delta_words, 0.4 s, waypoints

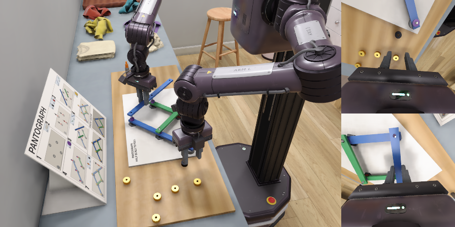R -130 675 910, 0 100 0, -83 0 55, 18. L 45 670 599, 0 100 0, 90 0 44, 37. Base. Camera 1541, -2 63 77, 100 3 0

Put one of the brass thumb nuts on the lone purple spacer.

R right 0 tipaway 0 close 18 L right 16 down 21 near 42 ccw 11 B500500500
